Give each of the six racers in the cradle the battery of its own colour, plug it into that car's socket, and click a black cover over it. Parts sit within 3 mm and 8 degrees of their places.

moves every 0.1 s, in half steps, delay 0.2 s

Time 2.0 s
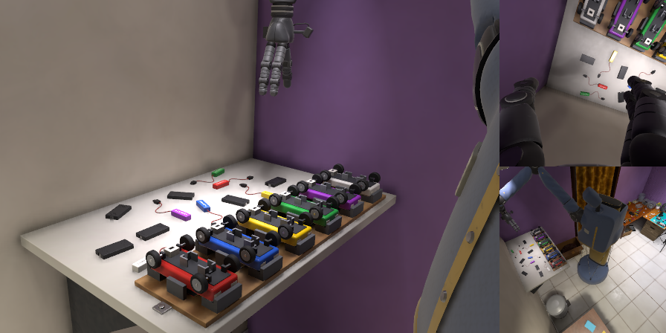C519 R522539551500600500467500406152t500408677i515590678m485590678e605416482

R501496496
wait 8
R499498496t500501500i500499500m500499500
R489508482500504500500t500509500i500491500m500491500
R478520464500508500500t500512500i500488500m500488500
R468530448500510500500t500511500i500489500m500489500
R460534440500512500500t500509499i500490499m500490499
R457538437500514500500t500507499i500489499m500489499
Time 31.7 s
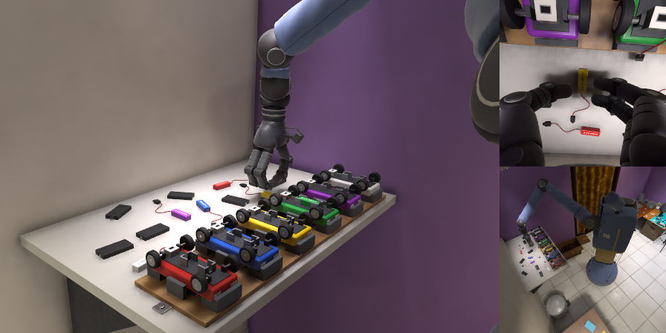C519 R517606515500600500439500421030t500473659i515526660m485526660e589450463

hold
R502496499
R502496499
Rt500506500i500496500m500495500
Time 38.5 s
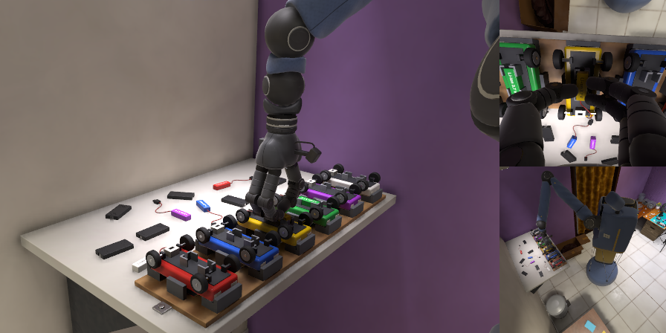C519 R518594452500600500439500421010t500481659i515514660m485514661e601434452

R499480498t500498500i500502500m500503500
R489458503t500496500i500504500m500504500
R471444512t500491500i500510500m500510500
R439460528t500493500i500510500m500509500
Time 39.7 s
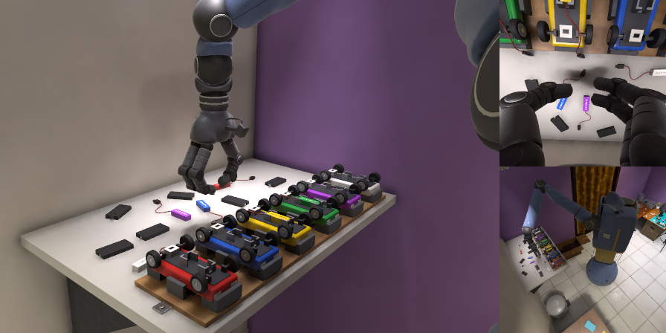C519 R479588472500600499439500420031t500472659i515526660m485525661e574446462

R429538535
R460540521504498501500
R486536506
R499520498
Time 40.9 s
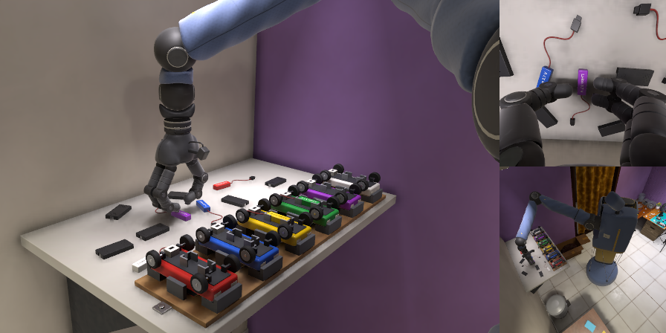C519 R463606481500600500439500421031t500472659i515526660m485525661e558465469

R503502497
hold
hold
Rt500505500i500496500m500495500
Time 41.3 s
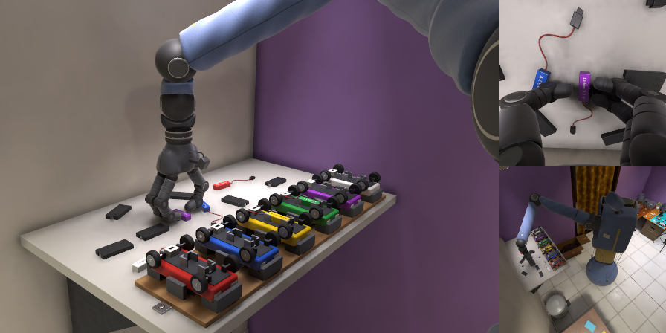C519 R463608481500600500439500421031t500472659i515526660m485525661e558467470

Rt500506500i500495500
Ri500495500m500494500
Rt500504500i500495500m500494500
Ri500495500m500494500
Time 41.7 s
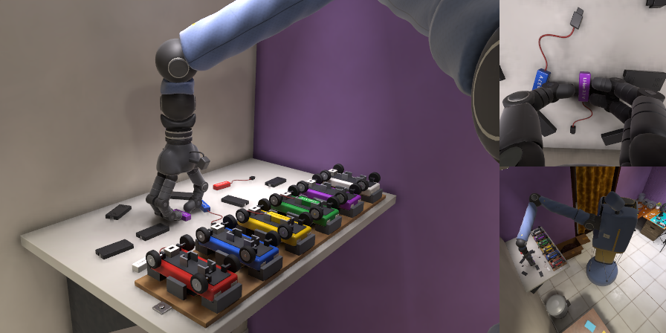C519 R463608481500600500439500421021t500477659i515522660m485521661e558467470

Rt500503500i500495500m500494500
Rt500503500i500495500m500494500
Rt500499500i500495500m500494500
Rt500501498i500499499m500499498
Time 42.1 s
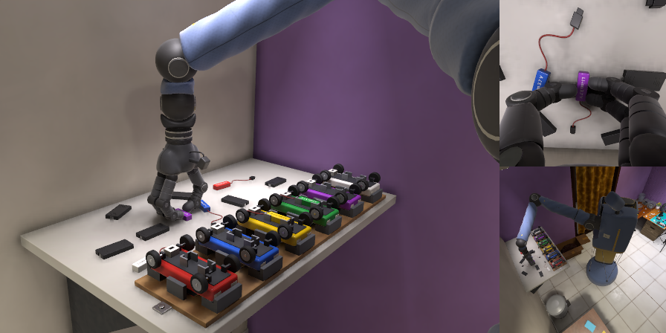C519 R463608481500600500439500421013t500480660i515516661m485514661e558467470

Rt500503497i500499498m500498497
R502494499m500500498
R504474499t500504498i500498499m500498499
R508450502t500504499m500497500
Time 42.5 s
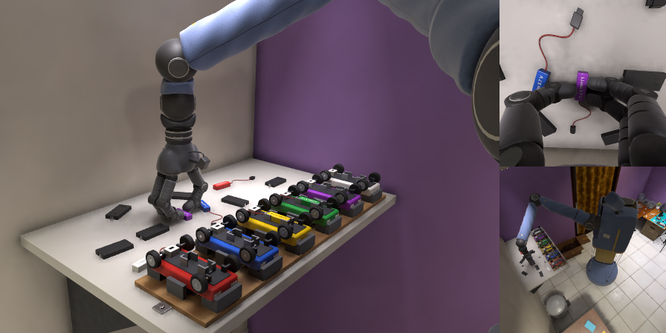C519 R463608481500600500439500421012t500480658i515515659m485514660e558466470

R518424510500496500500i500497499m500496499e515452484
R530408519500494500500e526434477
R537400528500492500500t500504499i500496499m500494498
R547406531500490500500t500505498
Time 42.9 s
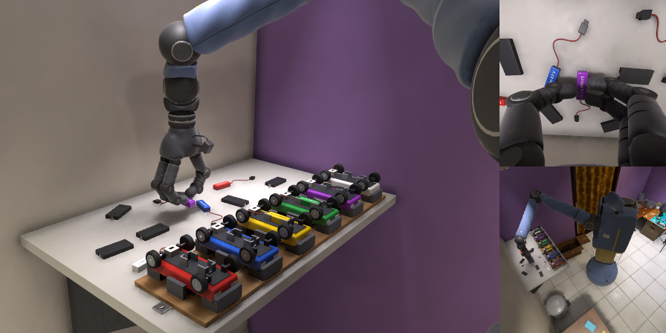C519 R467594483500600500441500419011t500481658i515515659m485514661e563455466

R560416535500488500500
R576430538500488500500t500506497m500495497
R593454537500486500500
R604476536501484498500
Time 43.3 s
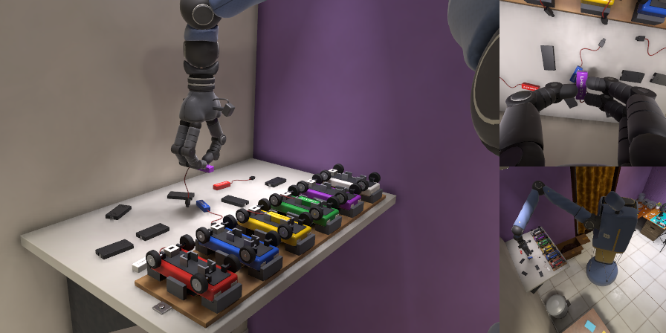C519 R479577491499600500448500415010t500481659i515514660m485513661e575441459

R607490535501484498500
R609494533501484498500e549472475
R610496531500484500500e547476475
R608496531500486500500e547480477
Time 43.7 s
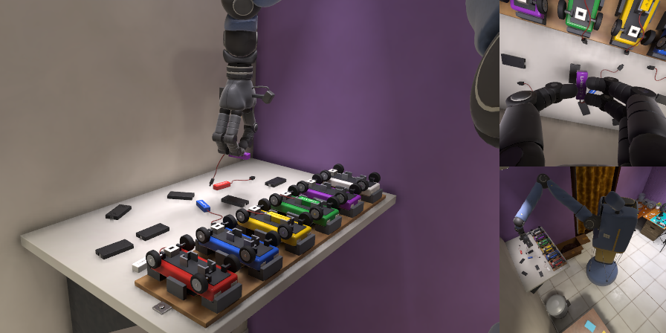C519 R504575499500600500460500408010t500481659i515514660m485513661e589433453

R603498525500486500500
R598498521501486498500
R592496515501488498500
R581496508500492500500
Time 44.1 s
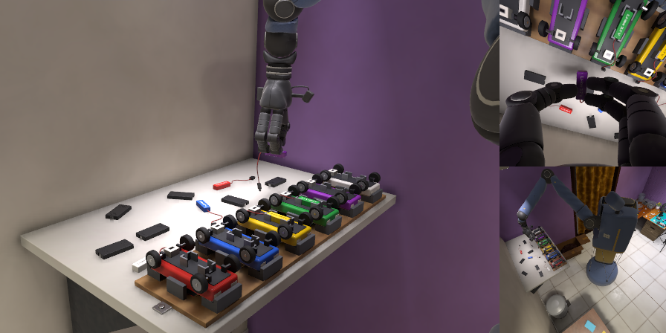C519 R525575505500600500470500405010t500481659i515514660m485513661e600428447

R566496503500494500500
R548498502501494498500
R525498499
R507498498
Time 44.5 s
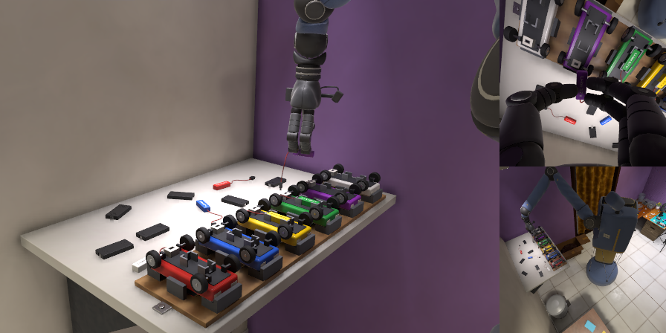C519 R538575506500600500474500403010t500481659i515514660m485513661e607425442

hold
hold
hold
hold
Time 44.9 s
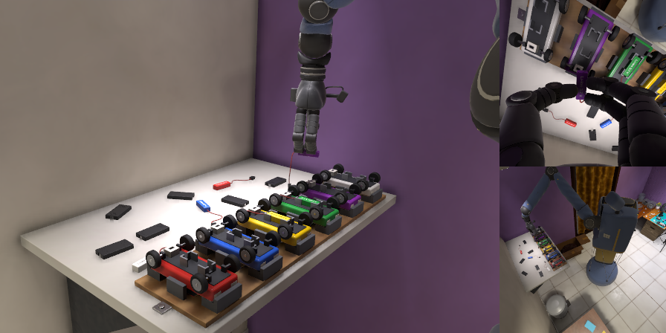C519 R538575506500600500474500403010t500481659i515514660m485513661e607424442

hold
hold
hold
R507514490500498500500
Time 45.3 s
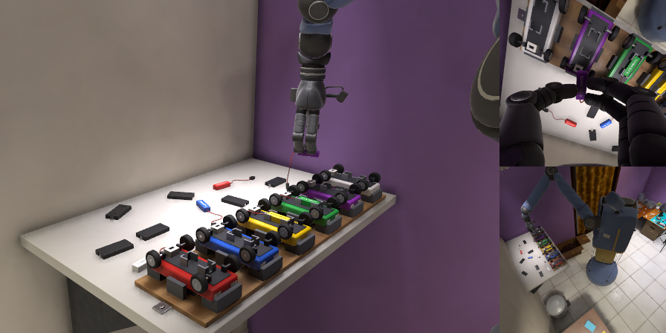C519 R538575506500600500474500403010t500481659i515514660m485513661e607424442

R517532484
R526542483499502502500i500496498
R530540484501508502500
R535534481502516501500
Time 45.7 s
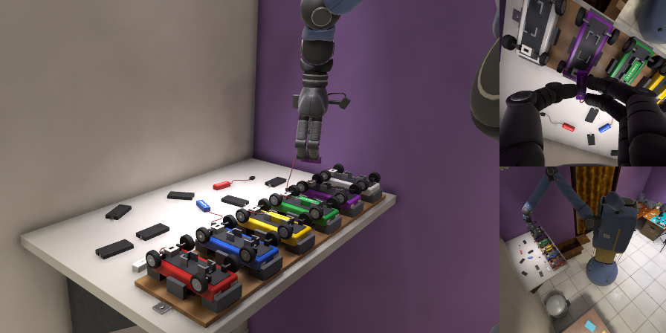C519 R542583504500600499474499403010t500481659i515514660m485513661e609427443

R537530482500524500500
R537526482500530500500
R534524483500532500500
R531518487500530500500
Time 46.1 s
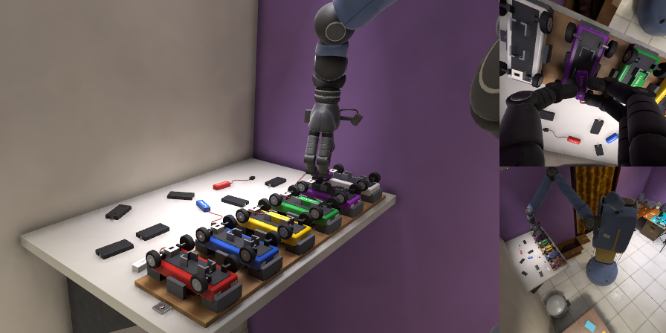C519 R549590500499600500456500410010t500481659i515514660m485513661e615430444

R528514490500526500500
R515506492501516498500
R506500495
hold
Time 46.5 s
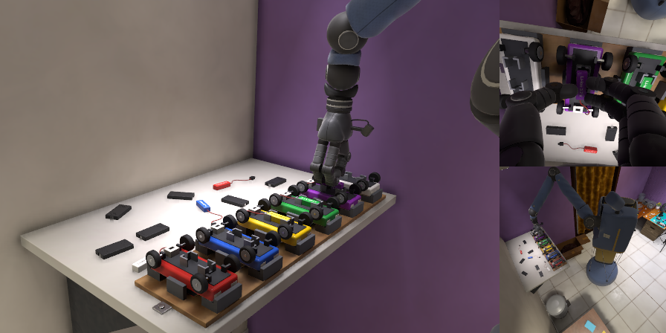C519 R554592499499600500443500418010t500481659i515514660m485513661e620432443

hold
hold
hold
R499498498500502500500
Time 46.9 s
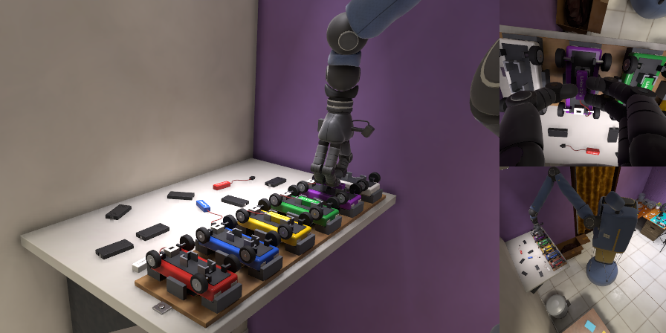C519 R554592499500600500443500418010t500481659i515514660m485513661e619432444

R499498498500506500500
R501500498500508500500
R501502498
R501506498
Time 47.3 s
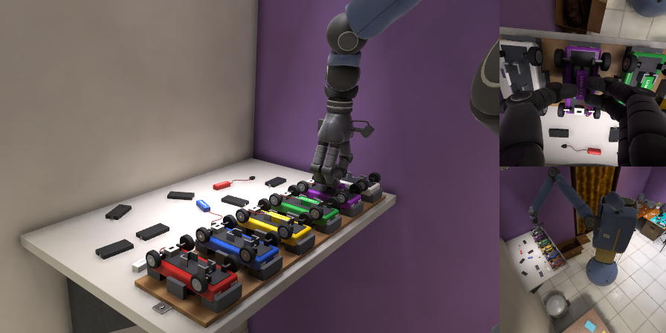C519 R554593499500600500440500420010t500481659i515514660m485513661e620433444

R501506498
R501504498
hold
hold
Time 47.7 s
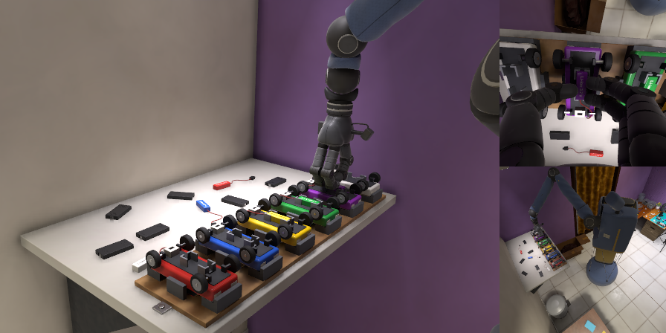C519 R554594499500600500440500420010t500481659i515514659m485513660e619434445

R499500498
Rt500503498i500498499m500497499
R499498498t500501500i500499500m500499500
Rt500499500i500502500m500501500
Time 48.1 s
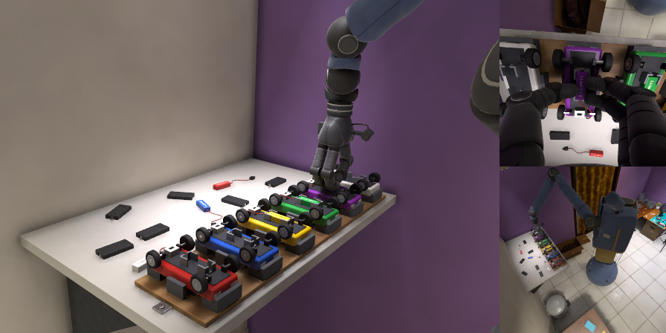C519 R554594499500600500440500420010t500480660i515513659m485513660e619434445

Rt500497499i500503500m500503500
Rt500496499i500505500m500505500
R501496498t500494500i500507501m500510501
Rt500494500i500509501m500514501
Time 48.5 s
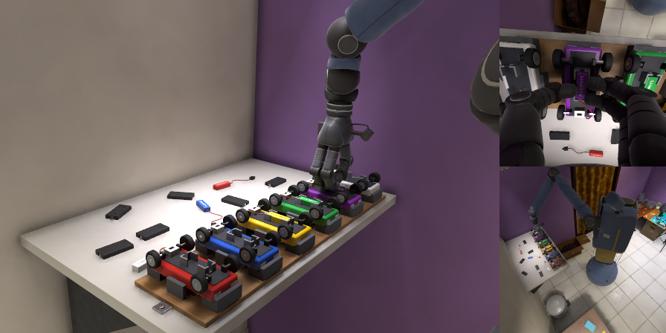C519 R554595499500600500440500420015t500478659i515516659m485515660e619434445

Rt500496500m500513501
Ri500505500m500505500
hold
Rm500498500
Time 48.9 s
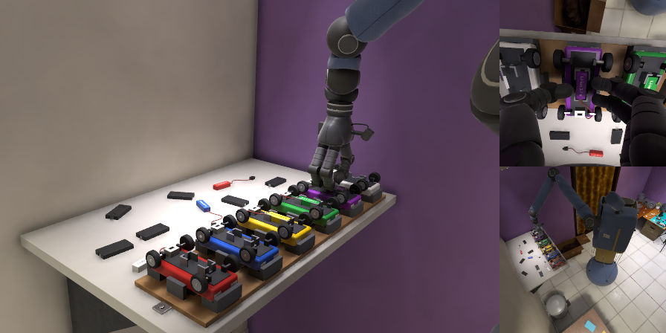C519 R554594499500600500440500420031t500472659i515525660m485528661e619434445

hold
R501494498t500501500
R499488498
R495474496500496500500
R484450497500486500500
R468442496500468500500
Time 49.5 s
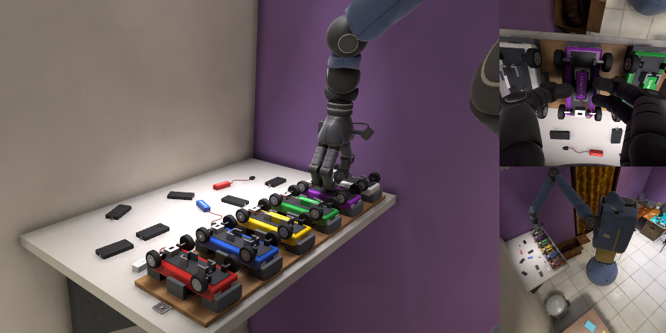C519 R554593498500600500440500420030t500473659i515525660m485526661e620432443

R437464493500442500500
R414490495500422500500
R404504494500412500500
R406508492500412500500
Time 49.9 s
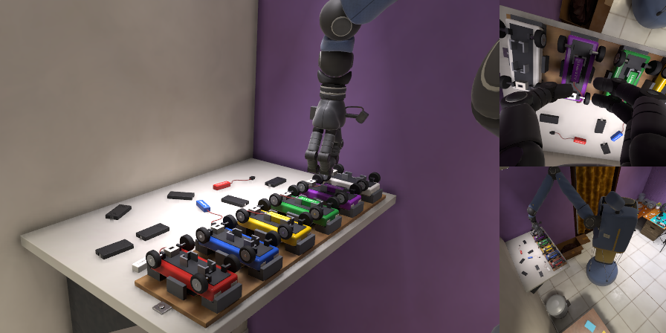C519 R542584498500600500476500403030t500473659i515525660m485526661e610427443

R408504493499414502500
R409504491499414502500
R408504493501412502500
R407506490501412502500
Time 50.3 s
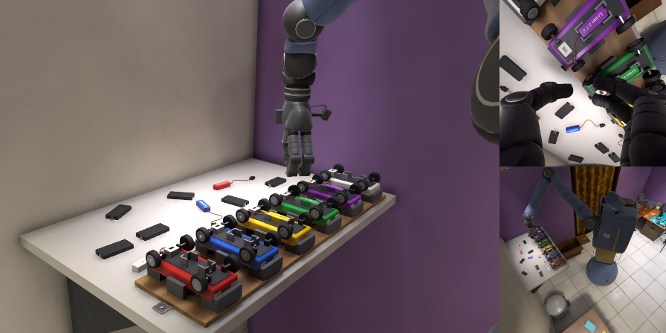C519 R522586497500600500540500408030t500473659i515525660m485526661e593426447

R408504493500412500500
R408504493500412500500
R408504493499412502500
R411504492499412502500
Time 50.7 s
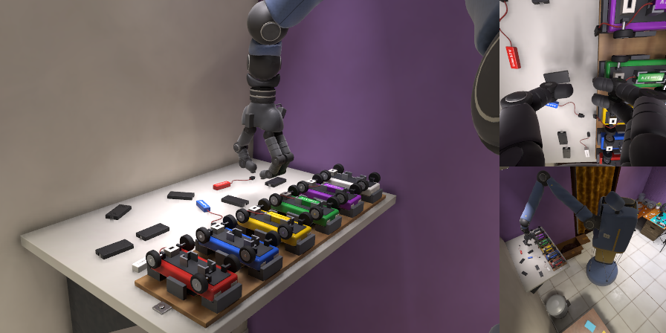C519 R504588495501600500583499444030t500473659i515525660m485526661e573427450

R411504492501414502500
R416510493501416502500
R430522496499420502500
R453534496499432502500
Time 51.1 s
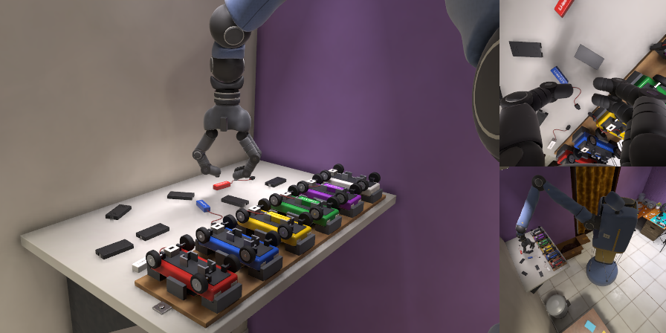C519 R484590494501600500600499506030t500473659i515525660m485526661e554428449

R476538497499452502500
R492530498501472502500
R501514498501488502500
hold
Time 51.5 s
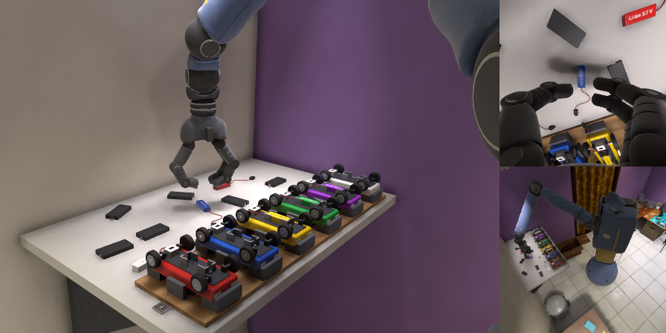C519 R475598494501600500587499549030t500473659i515525660m485526661e543432449

R503496497499500502500
hold
R501506498
R501526498
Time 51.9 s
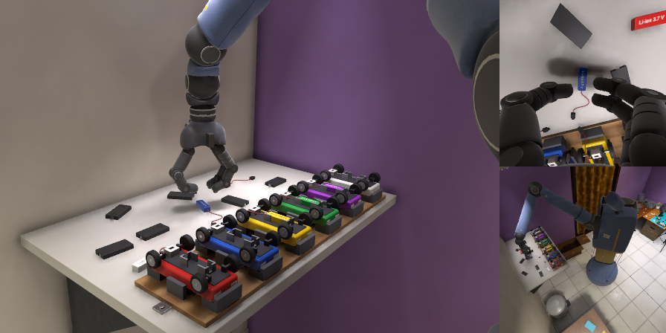C519 R475599494500600500586500551030t500473659i515525660m485526661e544432449

R501542498
R501544498e479540521
R501534498
hold
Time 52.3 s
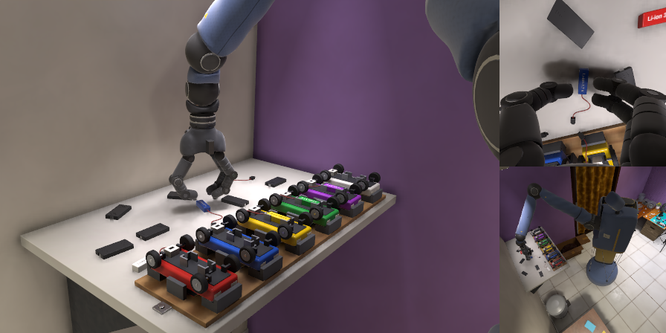C519 R475605494500600500586500551030t500473659i515525660m485526661e541437452

R502500499
hold
hold
R501496498
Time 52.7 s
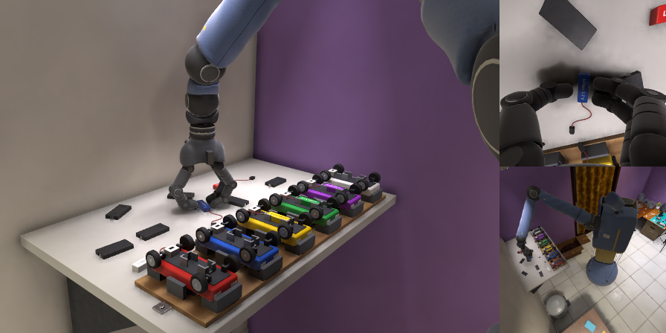C519 R475609494500600500586500551030t500473659i515525660m485526661e541439453

Rt500502500i500498500m500497500
Rt500505500i500495500m500494500
hold
Rt500504500i500495500m500494500
Rt500503500i500495500m500494500
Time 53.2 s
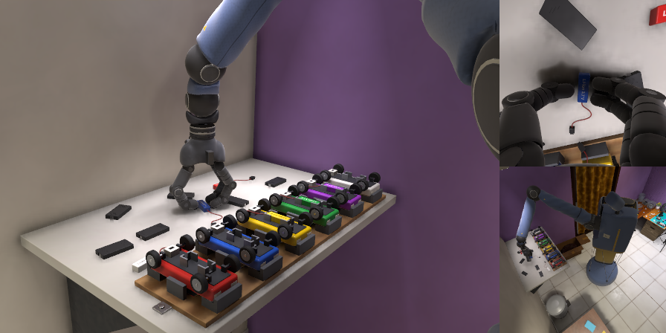C519 R475609494500600500586500551022t500477659i515522660m485522661e541439453

Ri500495500m500494500
Rt500503499i500495500m500494499
Rt500504499i500495500m500494499
Rt500500499i500500499m500499499
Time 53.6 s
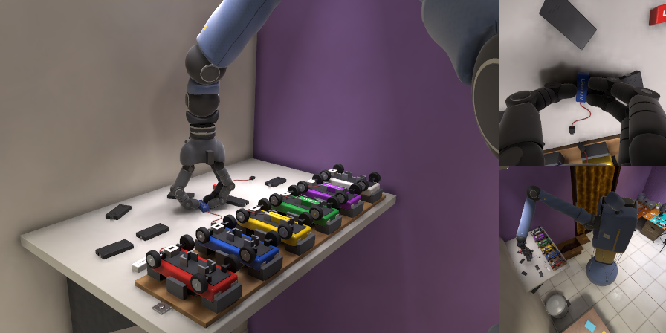C519 R475609494500600500586500551014t500480659i515517660m485516661e541439453

Rt500502499i500499499m500498499
Rt500502498m500498498
R504478495500504500500t500504498i500497499m500497499
R505454491500508500500
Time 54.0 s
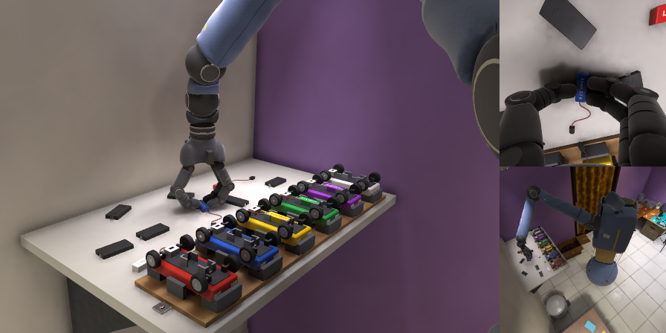C519 R475609494500600500586500551013t500480659i515516660m485515660e541439453

R508430473500522500500i500497499m500497499
R513418452500538500500t500503499i500497499m500496498
R517414436500550500500t500504498m500495497
R518414432500558500500i500497499m500494497
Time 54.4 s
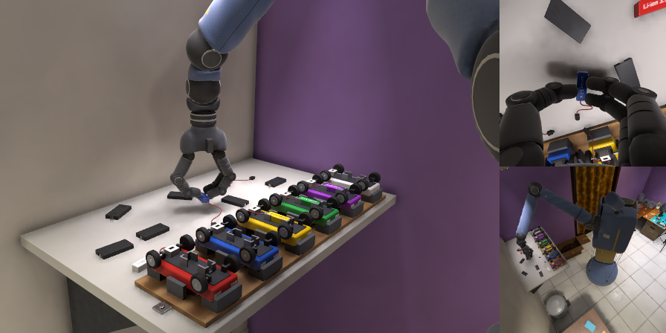C519 R477594487499600500595501532010t500481658i515513659m485514660e548430449

R518418428501566498500t500505498
R517426424499574498500e551470482
R510444426498580499500e544484493
R506462431498584499500i500499500m500493497
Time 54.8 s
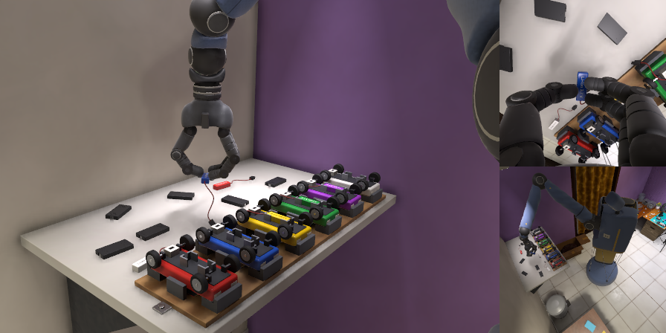C519 R480578472499600501598501482009t500482658i515511658m485515661e562420443

R501482435498586499500
R498494439498588499500
R497500441499588498500e508528523
R498500439499588498500e502526521
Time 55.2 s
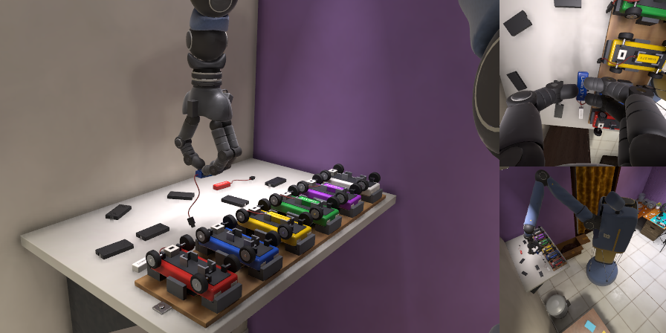C519 R480575460499600501574501432008t500482659i515510658m485515661e570421445

R502498438498586499500e506526521
R507498435498582499500e511524520
R518500434500576500500e514522517
R525500432500570500500e517518513
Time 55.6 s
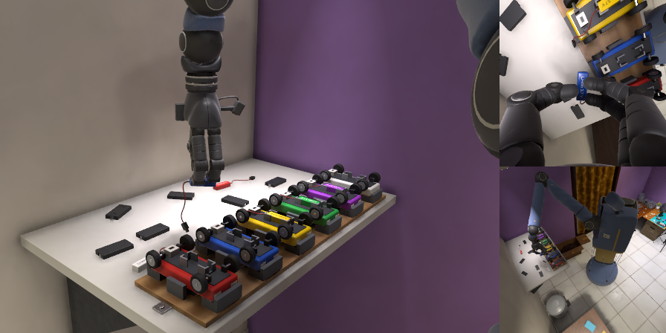C519 R480575447500600500519500402008t500482659i515510658m485514661e572425448

R528498442498556499500
R525498453498540499500
R514498473500522500500
hold
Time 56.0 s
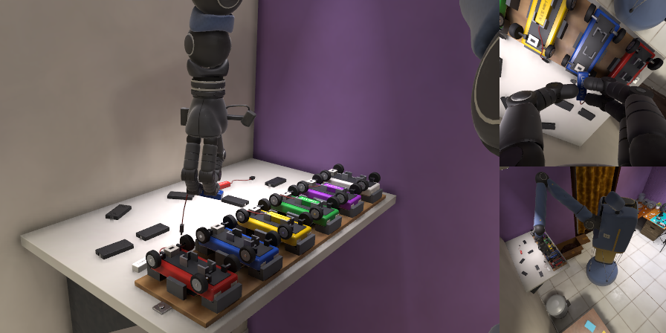C519 R486576435499600500476500403008t500482659i515510658m485515661e576427450

hold
hold
hold
hold
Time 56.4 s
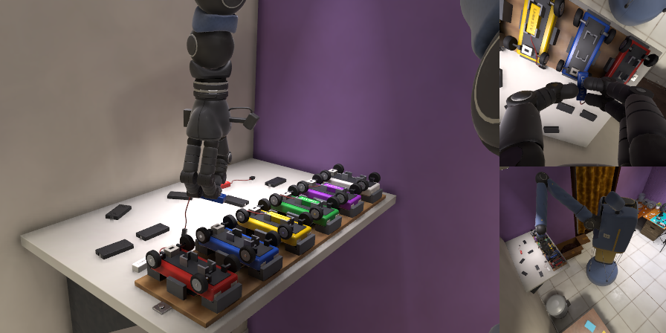C519 R486576434499600500474500403008t500482659i515510658m485514661e576427450

R503496497
R505496497
hold
hold
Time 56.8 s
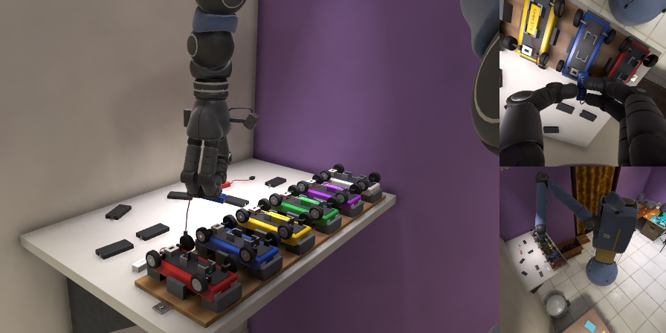C519 R486576434499600500475500403008t500482659i515510658m485514661e576427450

hold
R507514498
R515532498
R522540496500506500500
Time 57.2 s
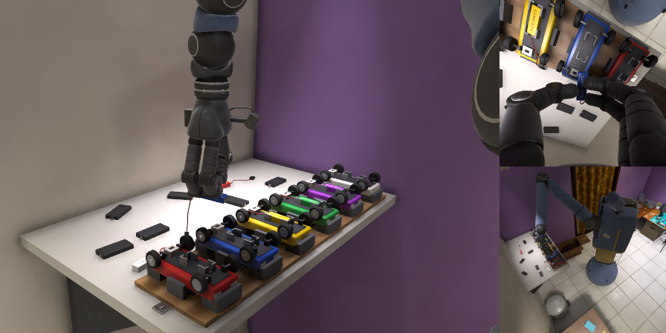C519 R487578434499600500475500403008t500482659i515510658m485514661e576428450

R530536492500514500500
R534530485500520500500t500505498i500499500m500492496
R536526484500526500500
R534522485500528500500
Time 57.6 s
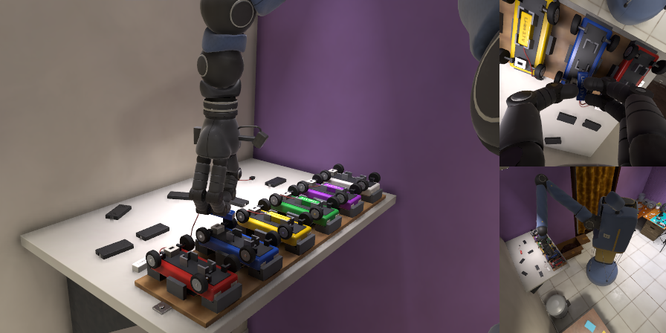C519 R492585433500600500466500406008t500482659i515510658m485514661e577433454

R534520485500528500500e507508504
R531516488501528498500
R526512489501524498500
R515506492500514500500
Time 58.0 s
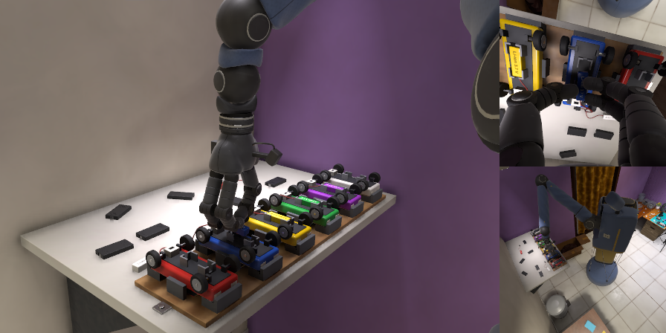C519 R499591430500600500445500416007t500482659i515509658m485514661e579434454

hold
hold
hold
hold
